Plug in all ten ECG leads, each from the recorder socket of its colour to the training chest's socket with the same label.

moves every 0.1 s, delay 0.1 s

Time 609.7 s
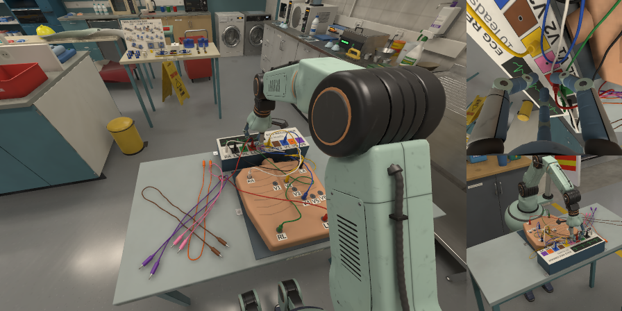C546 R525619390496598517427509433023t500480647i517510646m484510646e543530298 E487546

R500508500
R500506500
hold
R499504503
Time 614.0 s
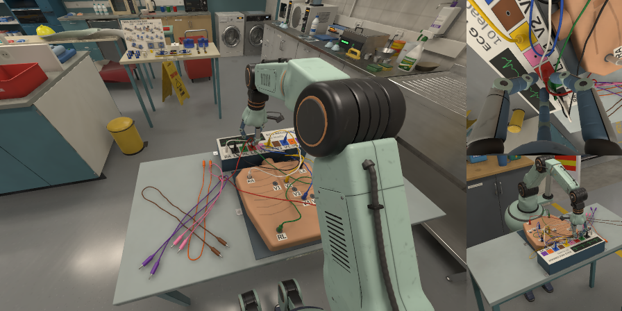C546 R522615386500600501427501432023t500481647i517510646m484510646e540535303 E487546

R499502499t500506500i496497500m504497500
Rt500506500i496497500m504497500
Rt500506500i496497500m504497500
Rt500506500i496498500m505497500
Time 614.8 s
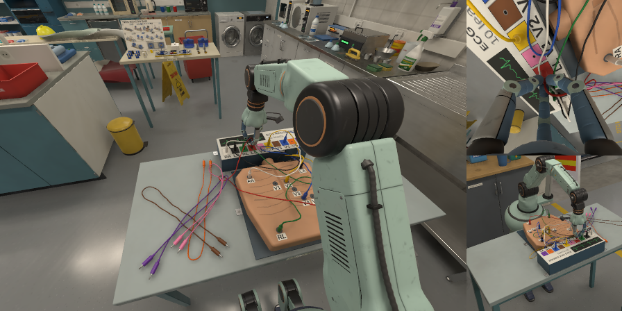C546 R522616386500600500427500432005t500490647i510506647m492505648e540535303 E487546

R501510500t500502499i498499499m503498498
R501512500t500506497i491495496m509494494
R501512500
R500512500
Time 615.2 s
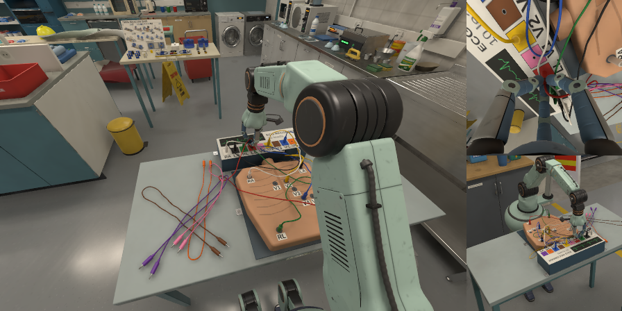C546 R522617386500600500427500432003t500491646i510506646m493504647e540536304 E487546

R500512500
hold
hold
R501508500
R501503500
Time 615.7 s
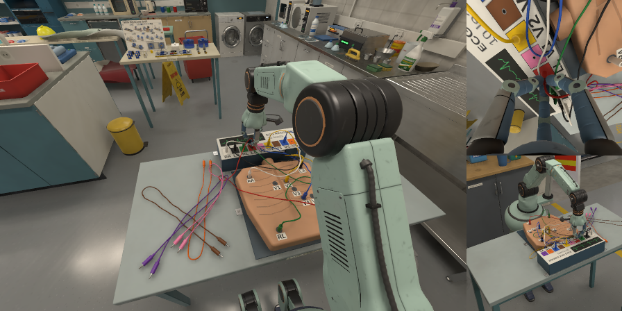C546 R522618387500600501427501432003t500491646i509506646m493504647e540536304 E487546

R500500500
R500499500
R501499500
R501499500
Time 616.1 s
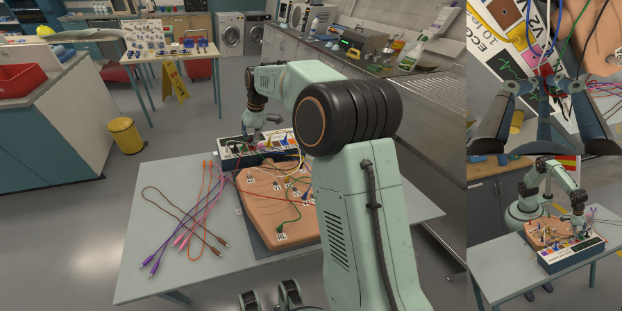C546 R522617386500600500427500432002t500490646i509506647m494503647e540536303 E487546

Rt500507497i491495495m509495495
Rt500508496i490494494m510495494
Rm510494494
Rt500504498i494496496m505497496
Rt500496500i502500499m496502499
Rt500491500i507503500m490506500
Rt500490500i508504500m489507500
Rm492505501
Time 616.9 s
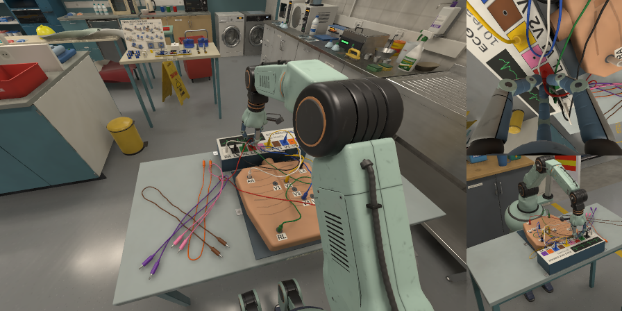C546 R522617386500600500427500432013t500485646i513507646m489506646e540535303 E487546

Rt500497500
Ri501500500
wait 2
R500499500
R500497500
R500495500
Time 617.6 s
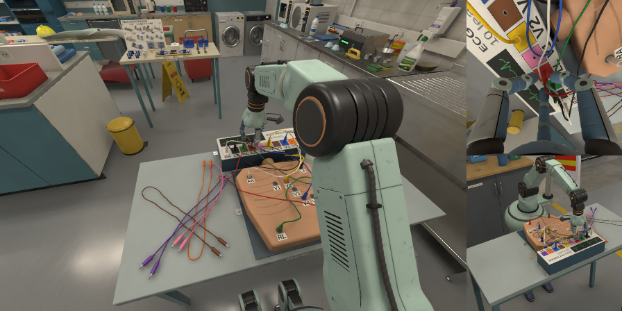C546 R522617386500600500427500432024t500480646i517510646m483510647e540535303 E487546

R500495500
R500496500
hold
hold
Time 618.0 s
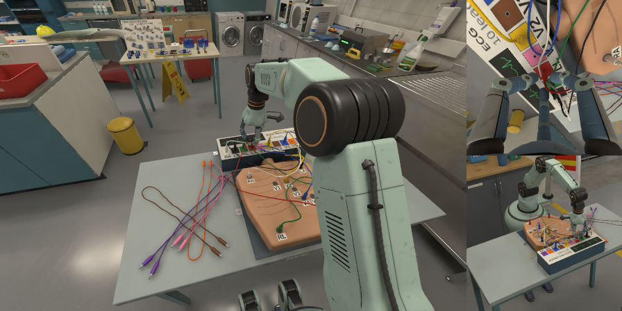C546 R522615386500600500427500432024t500480646i517510646m483510647e540535303 E487546

hold
Rt500502500i497499499m504498499
Rt500508497i489494495m511494495
Rt500504499i495497498m505497498
Rt500509496i489494495m511494494
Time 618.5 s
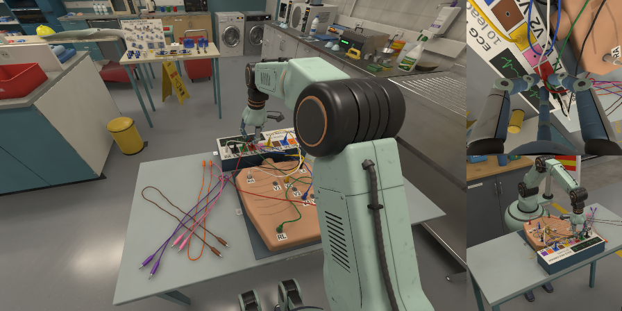C546 R522614386500600500427500432011t500485645i512507644m489506644e540535303 E487546

R500498500t500497502i505503503m494503503
R499495500
R498488498i508505504m491505504
R496480494i503502502m496502502
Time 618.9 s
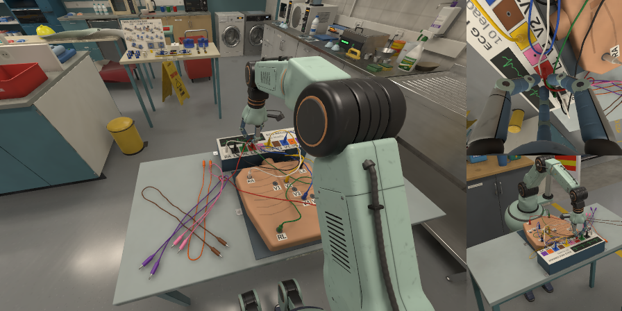C546 R522613386500600500427500432016t500484646i514508646m486508646e540535303 E487546

R491478487500503499500t500499500i501501500m499501500
R486483480501508498500
R484491476502512497500
R485497478503515497500
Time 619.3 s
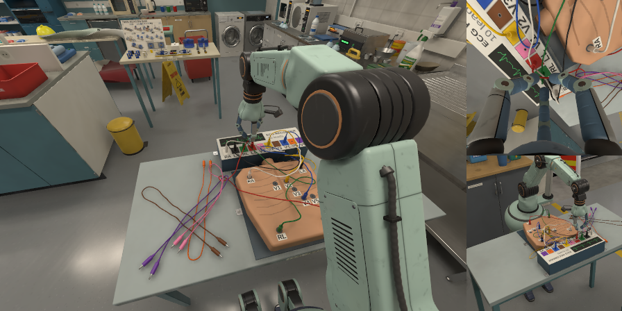C546 R517605379502600501422502438020t500482646i516509646m484509646e539530297 E487546

R487501481503517496500
R488503484502517495500
R488504483501518495500
R488505483501518495500
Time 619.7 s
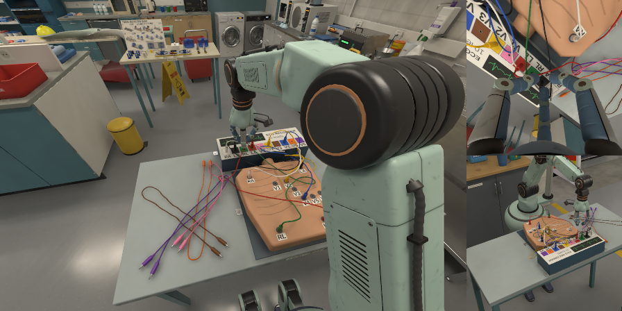C546 R512606371509599504409510459020t500482646i516509646m484509646e537525290 E487546

R488505483501517495500
R488505483501517495500
R488506483501518495500
R488506484501518495500
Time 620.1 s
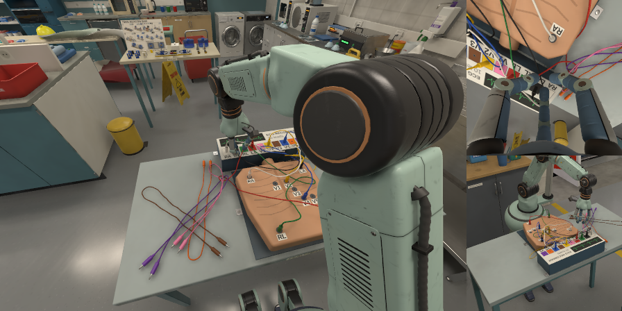C546 R507608364518598503403518485020t500482646i516509646m484509646e534524288 E487546

R488507484500517495500
R488508484499517494500
R488508484499518494500
R488508484499518495500
